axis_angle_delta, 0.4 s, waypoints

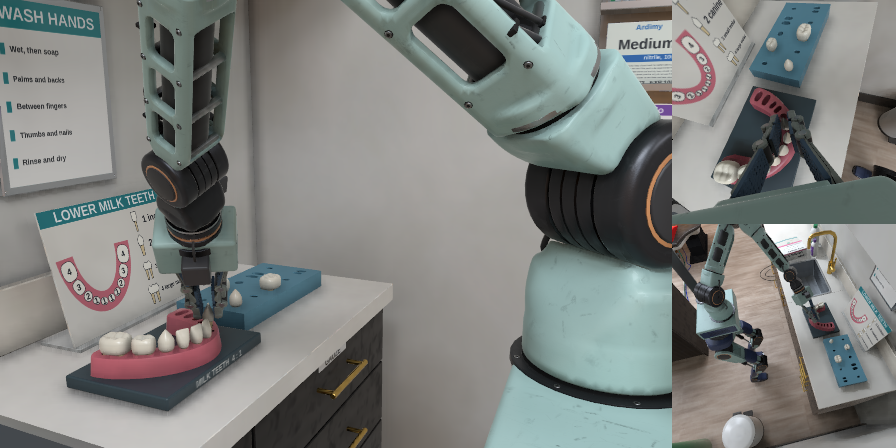R 536 -148 949, 34 -54 -77, -85 -53 -1, 14. Base. Camera 47 504 1232, 40 -89 -21, -91 -41 -1

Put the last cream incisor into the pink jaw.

position: -0.1 -0.1 -1.1; gripper: 0.9
base: 0.0 0.0 0.0
